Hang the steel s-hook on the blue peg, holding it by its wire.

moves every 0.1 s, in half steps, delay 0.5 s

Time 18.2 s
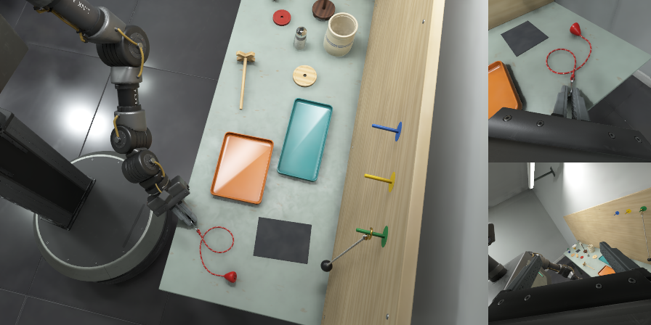C570 R394623271564507577572529437110e317670196 L458806315555564447419528449023e420735411

L491504496499500504500
L491502496496500507500
L490498498491498513500
L489492502486494520500
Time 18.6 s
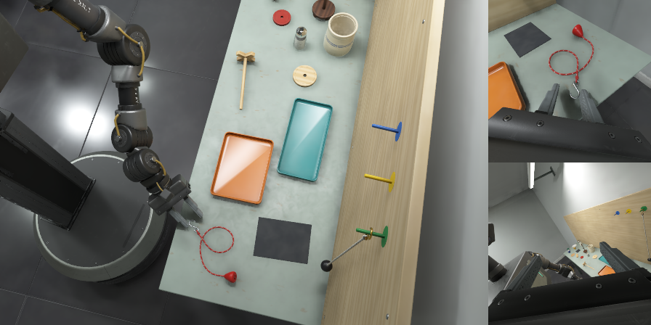C570 R394623271564507577572529437110e317670196 L458806315556564447419528448040e420735411

L491488506483492523500
L493488507483492523500
L495492505486492520500
L496494501491496513500
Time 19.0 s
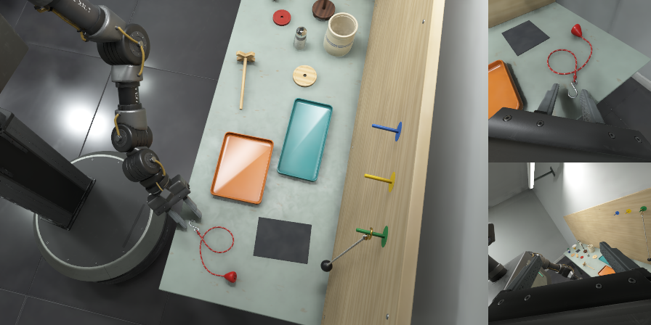C570 R394623271564507577572529437110e317670196 L457806315553565446418522447042e420735412

L498496502496498507500
hold
hold
hold
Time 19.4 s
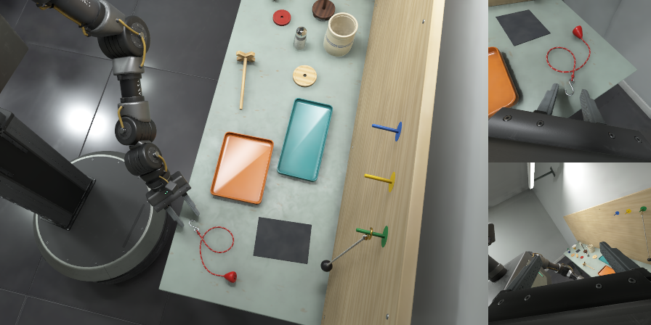C570 R394623271564507577572529437110e317670196 L455804316546566441420504441042e420735417

L502502498500500500488
L505504495500498500500
L507504493498496500500
L507506493500494500500
L505506493500494500500
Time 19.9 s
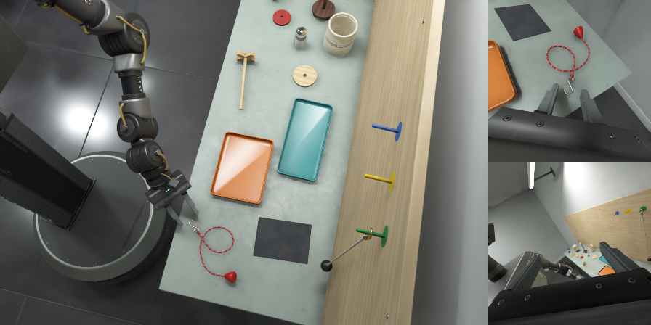C570 R394623271564507577572529437110e317670196 L455803316545567441420500440042e420734419

L505508493
L505508495500496500500
L505510495
L503510496500498500500
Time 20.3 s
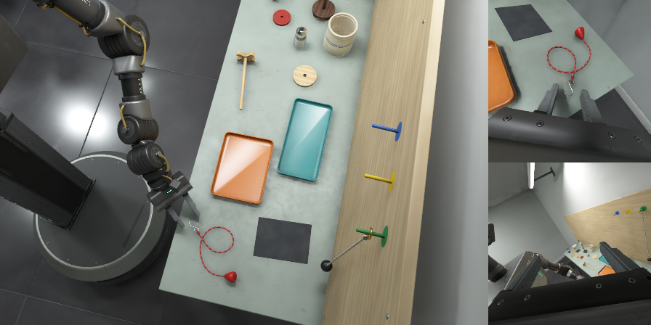C570 R394623271564507577572529437110e317670196 L456804315546567441422500438042e420735417

L503508496
L500508498
L500508498
L500508498
